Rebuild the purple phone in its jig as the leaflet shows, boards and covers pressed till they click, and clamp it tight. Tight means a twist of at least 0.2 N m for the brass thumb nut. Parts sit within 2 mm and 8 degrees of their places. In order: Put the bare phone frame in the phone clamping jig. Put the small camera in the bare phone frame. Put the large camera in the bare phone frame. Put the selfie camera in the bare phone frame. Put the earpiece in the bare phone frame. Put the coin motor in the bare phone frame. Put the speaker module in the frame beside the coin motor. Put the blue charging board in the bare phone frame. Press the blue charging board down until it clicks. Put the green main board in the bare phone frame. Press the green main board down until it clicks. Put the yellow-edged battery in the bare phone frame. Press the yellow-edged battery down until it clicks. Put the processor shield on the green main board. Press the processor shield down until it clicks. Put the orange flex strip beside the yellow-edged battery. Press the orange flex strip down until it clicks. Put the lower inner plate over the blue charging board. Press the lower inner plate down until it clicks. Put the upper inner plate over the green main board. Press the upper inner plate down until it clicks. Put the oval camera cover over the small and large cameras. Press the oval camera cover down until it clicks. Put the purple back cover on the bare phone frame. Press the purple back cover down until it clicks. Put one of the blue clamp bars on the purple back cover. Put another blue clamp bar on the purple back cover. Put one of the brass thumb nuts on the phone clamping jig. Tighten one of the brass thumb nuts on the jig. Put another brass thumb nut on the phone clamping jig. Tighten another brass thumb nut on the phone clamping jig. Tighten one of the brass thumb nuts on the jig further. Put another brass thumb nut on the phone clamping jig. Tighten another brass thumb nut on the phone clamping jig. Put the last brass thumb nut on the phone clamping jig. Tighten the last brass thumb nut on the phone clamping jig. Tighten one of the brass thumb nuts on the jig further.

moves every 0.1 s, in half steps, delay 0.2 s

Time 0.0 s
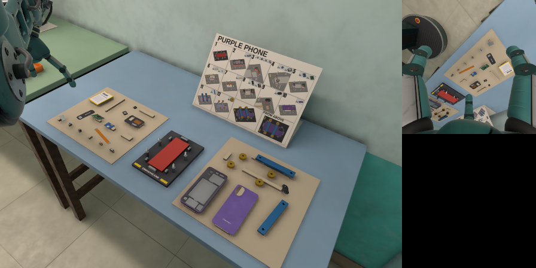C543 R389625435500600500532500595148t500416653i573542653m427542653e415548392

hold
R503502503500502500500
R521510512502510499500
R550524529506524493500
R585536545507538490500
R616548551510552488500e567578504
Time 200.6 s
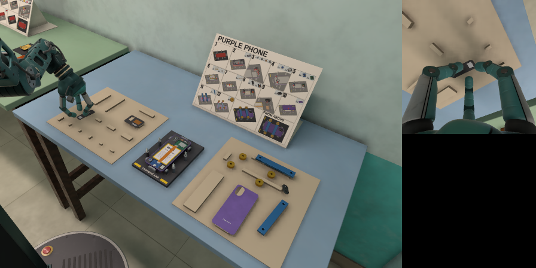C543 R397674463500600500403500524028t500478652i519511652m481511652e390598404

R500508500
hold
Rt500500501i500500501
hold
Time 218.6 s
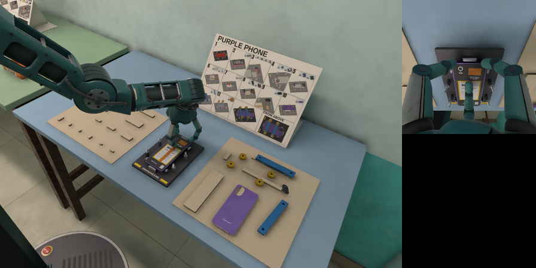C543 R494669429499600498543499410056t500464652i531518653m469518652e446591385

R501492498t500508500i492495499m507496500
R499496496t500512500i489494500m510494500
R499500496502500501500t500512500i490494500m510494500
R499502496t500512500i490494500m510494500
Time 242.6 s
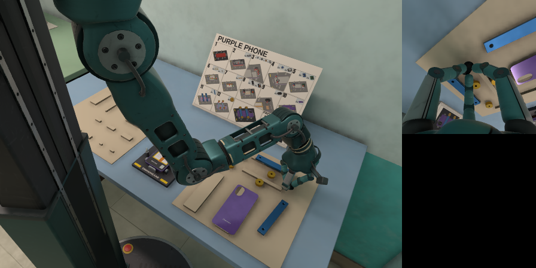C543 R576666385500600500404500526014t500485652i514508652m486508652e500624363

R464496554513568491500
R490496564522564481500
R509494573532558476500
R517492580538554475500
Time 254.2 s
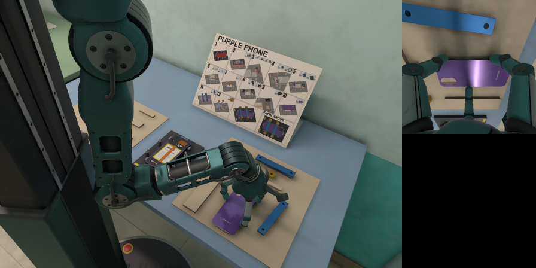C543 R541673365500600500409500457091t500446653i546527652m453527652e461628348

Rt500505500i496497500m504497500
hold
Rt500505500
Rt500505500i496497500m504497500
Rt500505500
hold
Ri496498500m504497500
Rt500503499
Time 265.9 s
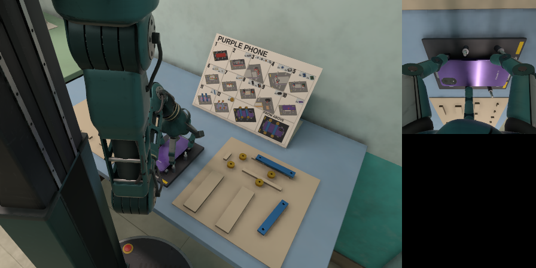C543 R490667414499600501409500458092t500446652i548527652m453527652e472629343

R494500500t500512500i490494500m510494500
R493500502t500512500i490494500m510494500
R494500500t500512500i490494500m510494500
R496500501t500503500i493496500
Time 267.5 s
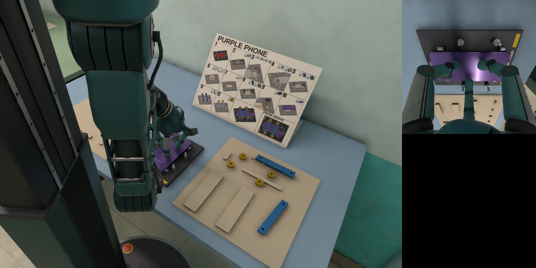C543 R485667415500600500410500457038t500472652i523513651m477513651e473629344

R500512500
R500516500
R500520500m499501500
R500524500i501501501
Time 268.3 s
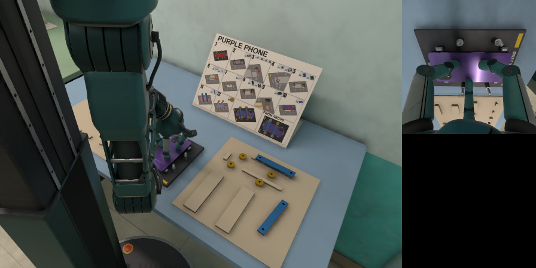C543 R485669415501600501410501457043t500470652i526515651m475515651e473629344

R500472500t500497501i505503502m495503502
R498460499t500499500i502501501m499501501
R499472498i499500500m501499500
Rt500501499m502499499
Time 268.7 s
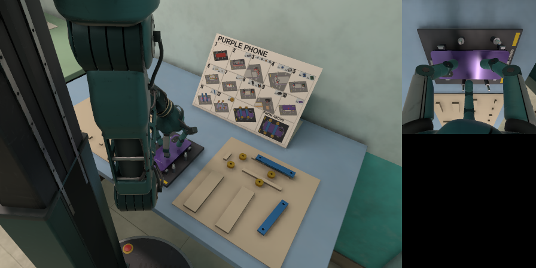C543 R485664415500600500410500457051t500467653i530517653m470517653e473629345

Rt500501500
hold
hold
hold
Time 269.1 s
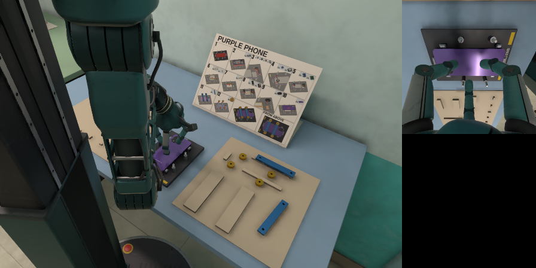C543 R485663415500600500410500457048t500468653i529517653m472516652e473629346

R522492496500506500500t500502500i497498499m501499500
R548486493500514500500t500505498i493496497m506497498
R580490489500528500500t500501500i498499499m501499500
R603498487500542500500t500504499i495497499m505497499
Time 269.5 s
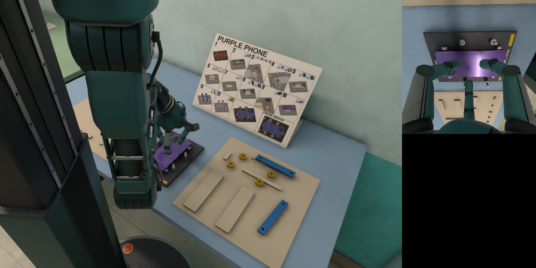C543 R490661414500600500408500462044t500470652i526515652m473515652e473629346

R614500484500554500500t500499501i502501501m499501501
R614500484500560500500
R611502483499564498500
R606502484499566498500
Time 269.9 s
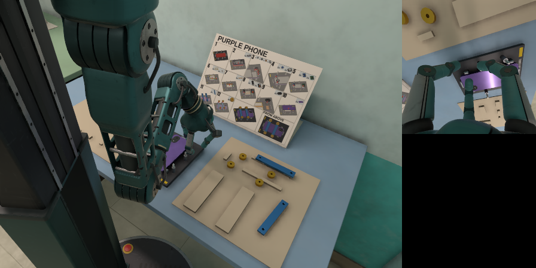C543 R512661411499600501400499496041t500471652i525514652m475514652e474629354

R602500485499566498500
R601500487499566498500
R605502490501564498500
R608502491501564496500
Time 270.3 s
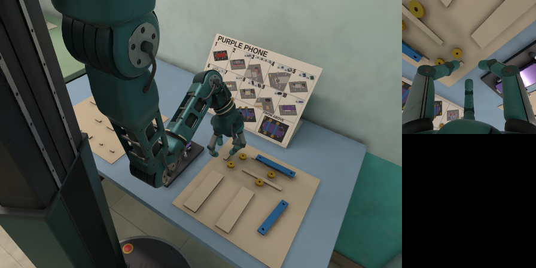C543 R534661409499600501409499542043t500470653i526515652m474515652e483627365

R613500490501564496500
R613500488501560496500
R604500486501550498500
R589500486501538498500
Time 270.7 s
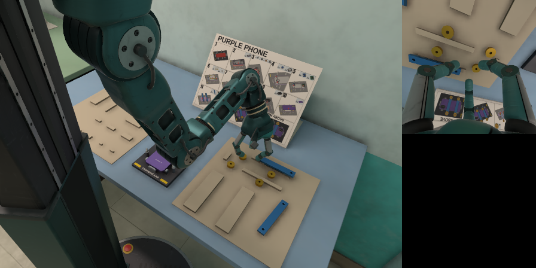C543 R560662406501600502441499581043t500470653i526515652m474515652e500621375

R566500485500526500500
R543500487497518503500
R521498491
hold
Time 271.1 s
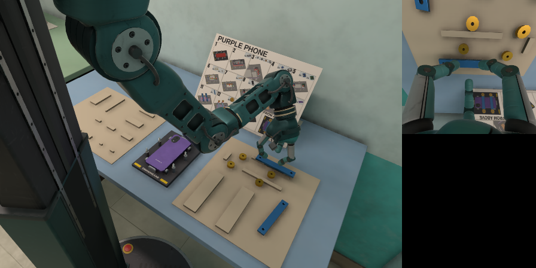C543 R572662404500600501456499590043t500470653i526515652m474515652e512613380

hold
hold
hold
R500534500
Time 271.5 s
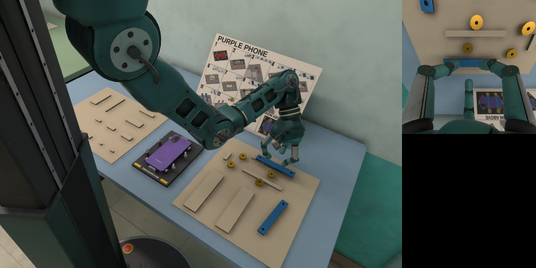C543 R573661404500600500457500590043t500470653i526515652m474515652e513613380

R498562501500502500500
R498558501
R500534500
R500516500
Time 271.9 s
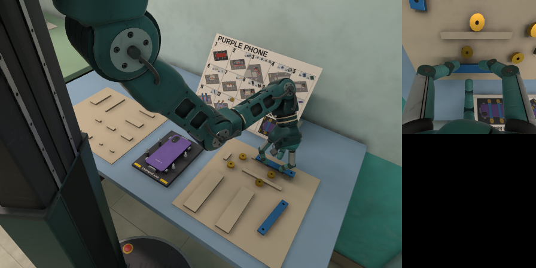C543 R573671404500600500458500591043t500470653i526515652m474515652e513613380

R500508500
hold
hold
hold
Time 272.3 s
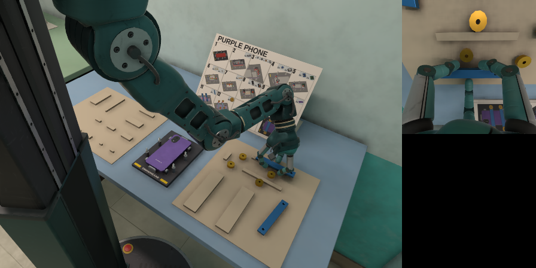C543 R573673404500600500458500591043t500470653i526515652m474515652e513613380

Rt500505500i496498500m504498500
hold
Rt500505500m504498500
Rt500504500i496498500m504498500
Rt500502499i498499499m502499499
Rt500505498i494497498m506496498
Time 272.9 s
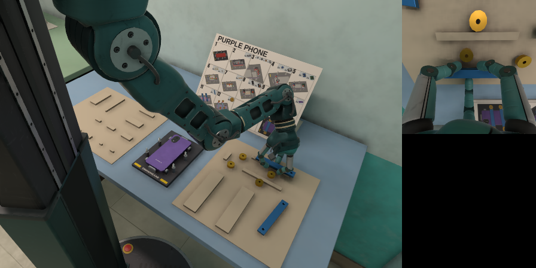C543 R573673404500600500458500591034t500475653i522513652m478513652e513613380

Rt500506498i494496498m507496497
Rt500506498i493496497m509495496
Ri495497498
Rt500504498i495497498m510494496
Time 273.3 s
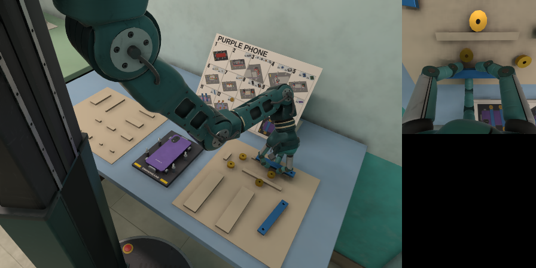C543 R573673404500600500458500591028t500479652i519511651m479512652e513613380

hold
Rt500504499
Ri495498499
R502496501i496498499
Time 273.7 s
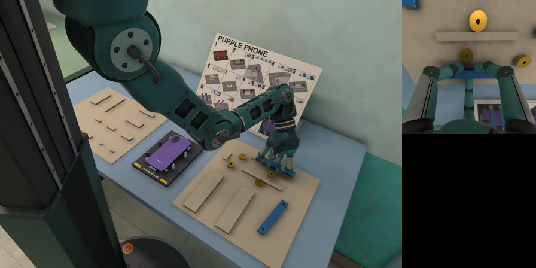C543 R573673404500600500458500591027t500480651i518510651m479512652e513613380

R503490503
R507480506503500497500i496499498m509495496
R510470509506500493500t500502499i496500499m508495497
R520460526515508483500i497500499m507495497
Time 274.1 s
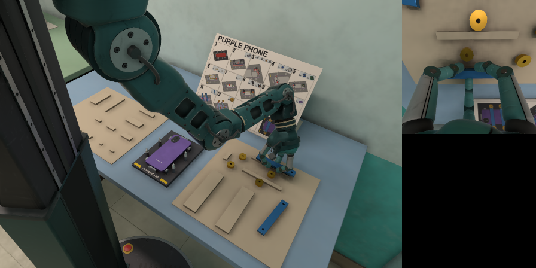C543 R573672404500600500458500591027t500480652i518510651m479512652e513613380

R535452551528522468500i497501499
R534456570537536465500i496500499m509494496
R521468574542544470500t500503498i495500498m510493495
R507480572546548478500t500504499i493499498m512493495
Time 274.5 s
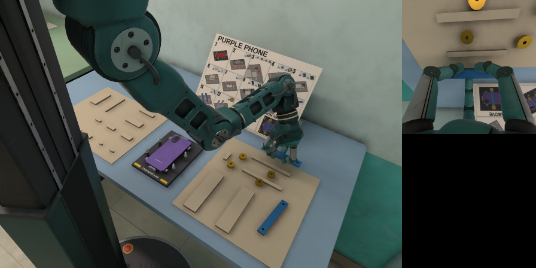C543 R579663412517598514467492594027t500480652i518510651m479512652e512613381

R496488565547550486500t500505498i493499497
R488494557547552495500t499506498i491498497m514491494
R482496551547554503500i492499497m512492495
R473498544547554511500t499505498i493499498m511493495
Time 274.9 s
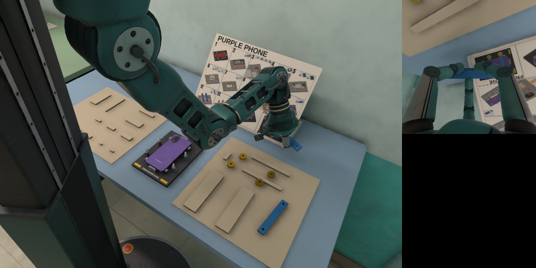C543 R581659428539586534498464593026t500480651i518510651m479512652e509614381

R467498536545554517500t499504498i494500498m511493495
R463500529542554520500t499503499i496501499m510494496
R457500521541552524500t499502499i496502499m509494496
R453496518540552528500i497502499m509494496
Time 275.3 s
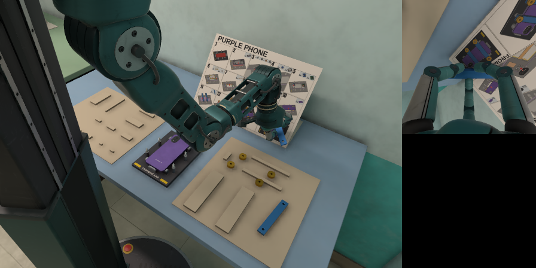C543 R575658437548577543536438570026t500481651i517510651m479512652e505617380

R449496513537552531500t499502499i497502499m508494496
R443494509534552533500i496502499m508494496
R439494504534552534500i495502499m510493495
R434494500531552536500t499504498i494501498m513491493
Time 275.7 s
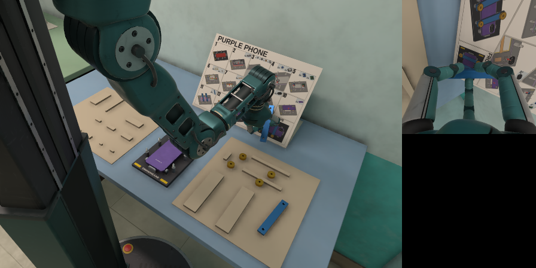C543 R564658440549575545569435532027t500480651i518510651m479512652e501620376

R426494496528552539500i493501498m513491493
R418496489523552544500i493501498m512492494
R410500481516552546500t499505498i492500497m513492494
R403506475507550548500t499505498i491500497m513491493
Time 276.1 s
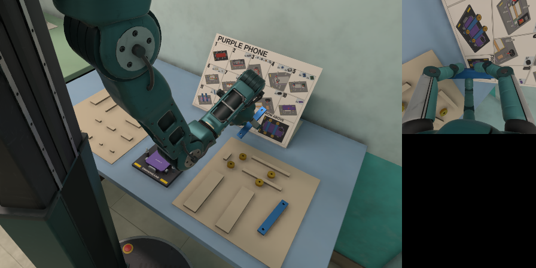C543 R547657440544580542590459484026t500480651i518510651m479512652e493625369

R395510468501550550500t499505498i491500497m513491493
R390510461492550550500t499505498i492501497m513491493
R389512452485548548500t499505498i492501497m513491493
R390512448479548546500t499505498i492501498m513491493
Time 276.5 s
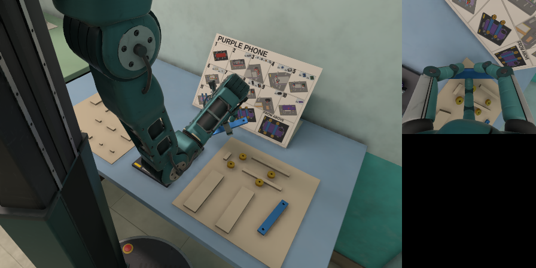C543 R528658434530590531588487453025t500480651i517510651m479512652e484628361

R388514446474548542500t499505498i492501498m513491493
R395512454474548534500t499505498i492502498m513491493
R407508468479548523500t499505499i492502498m513491494
R423504485488544513500t499505499i492502498m513491494
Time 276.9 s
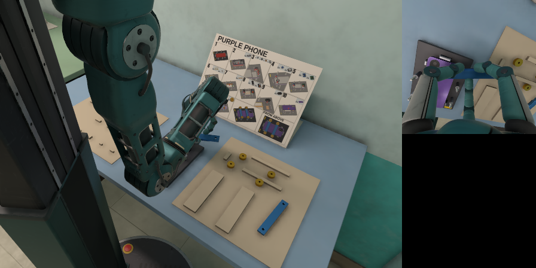C543 R504661422507599508568501427026t500481651i517510651m479512652e476629354

R442502498496534507500t499505498i492502498m513491493
R463500504499522502500t499504498i493502498m513491494
R485498502500510500500t499503499i495502499m511492495
Rt499502499i496503499m510493495
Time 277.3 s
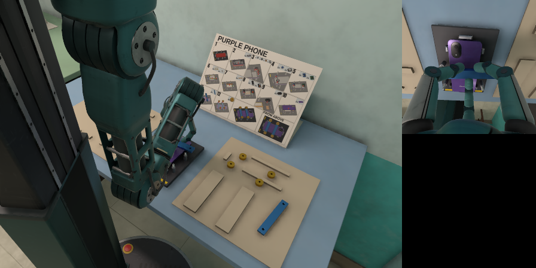C543 R489662419500600500544500410026t500481652i517510651m479512652e472629348

Ri496503499m509493495
Ri496502499m509493496
R500502500i496502499m509493496
R500506500t499504498i493501498m513491494
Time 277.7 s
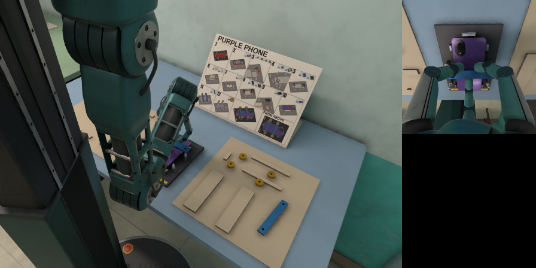C543 R488662419500600500542500409026t500480652i518510651m479512652e472629347

R500510500i493501498m514490493
R502512501t499504498i493501498m513491493
R502512501t499504498i493501498m512491494
R500512500i492501498m513491494
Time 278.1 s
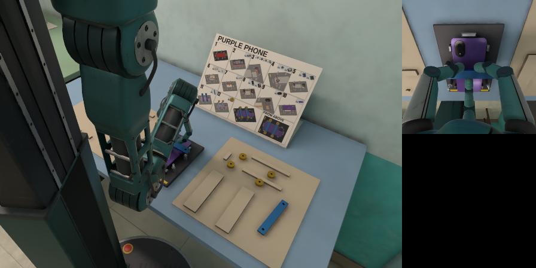C543 R488664419500600500542500409026t500480651i518510651m479512652e471629347

R500510500t499505498i492501497m513491493
R500510500t499505498i492501497m513491493
R500512500t499505498i492501497m513490493
R500512500t499505498i492501498m513490493
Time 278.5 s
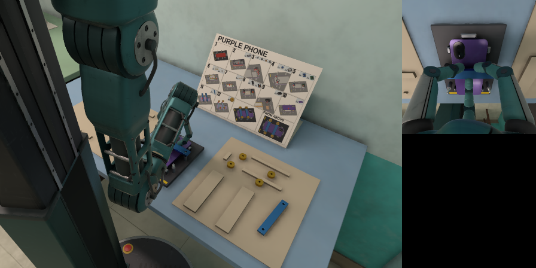C543 R488666419500600500542500409025t500481651i517510651m479512652e471629346

R500512500t499505498i492502498m513490493
R499508498t499505498i492502498m513490493
R499504498t499505498i492502498m514490493
Rt499505498i492502498m513490493
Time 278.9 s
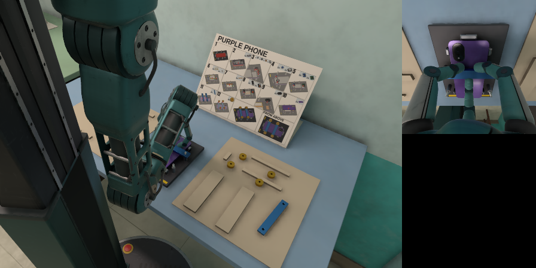C543 R488668419500600500542500409025t500481651i517510651m479512652e471629345

Rt499505498i492502498m513490493
Rt499505499i492502498m513490493
Rt500502499i496501499m507495497
Rt500500499i499500500m500500501
Rt500499500i501500500m499500500
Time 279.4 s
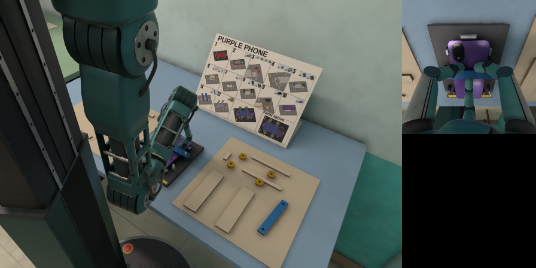C543 R488668419500600500542500409026t500480651i517510651m479512652e471629345

Rt500498500i502501500m499501500
Rt500498500i502501500m498501500
Rt500497500i503502500m498501500
Rt500493501i506503501m495503500
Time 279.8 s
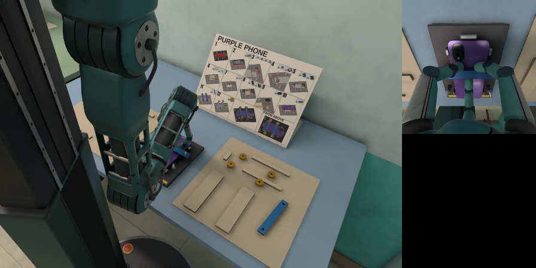C543 R488668419500600500542500409030t500478651i519511651m478513652e471629345

Rt500492501i507504501m494503500
R500500500t500492501i507504501m494503500
Rt500496501i504502501m495503501
R501496502m499501501
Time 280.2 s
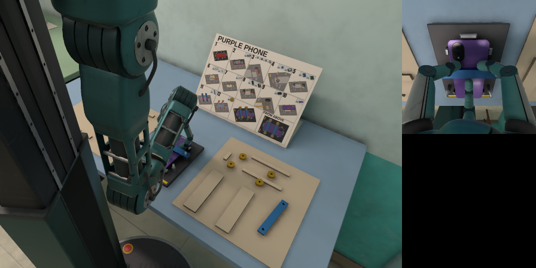C543 R488668419500600500542500409045t500469652i526515652m472516652e471629345

R502490501
R500482500t500505498i495497498m506496498
R500472500t500509497i489494496m511494496
R500474500t500501500i499499500m501499500
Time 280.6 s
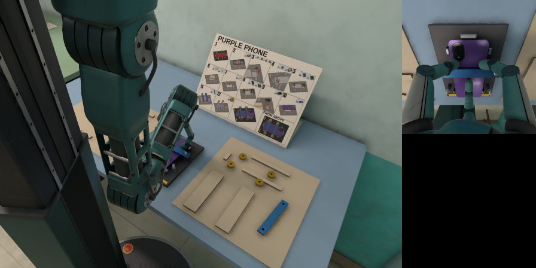C543 R488666419500600500542500409045t500470652i526515652m472516652e471629345

R500486500i503502502m498501502
Rm496502502
hold
hold
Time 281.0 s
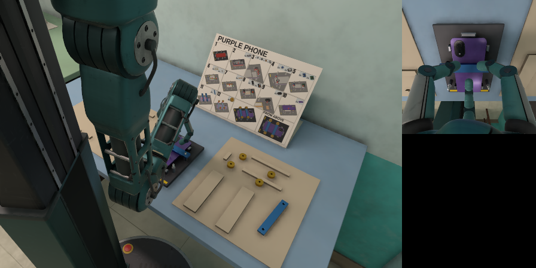C543 R488663419500600500542500409042t500471652i525514653m475515652e471629347

R519496485500508500500
R543492464500516500500
R570494443500532500500
R589498425500546500500
R597500419498558499500
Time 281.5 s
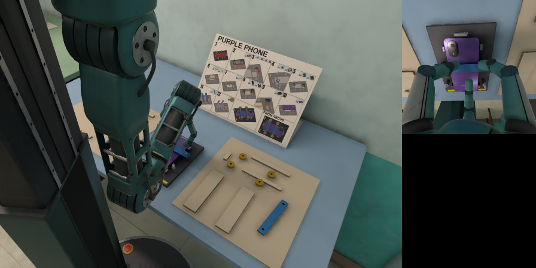C543 R494662414499600500535500406042t500471652i525515653m474515652e469629344

R598500417499566498500
R595500421499570498500
R592500424498570499500
R589502425498570499500
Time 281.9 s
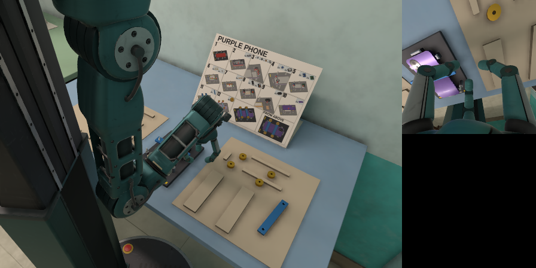C543 R514662398499600501492501400042t500471652i525515653m474515652e464629344

R589502425497572497500
R591500426497572497500
R594500425499572498500
R597500421498570499500
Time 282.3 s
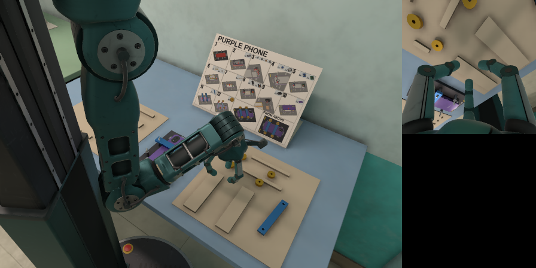C543 R536662381499600501439500421042t500471652i525515653m474515652e467629348

R597500419498566499500
R591500426499554498500
R580502435499542498500
R559506452496528499500
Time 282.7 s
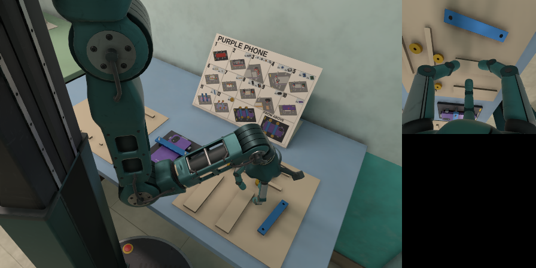C543 R553662366499600501412500452042t500471652i525515653m474515652e479629350

R540508468498518499500
R519508485
R507502496499504498500
hold
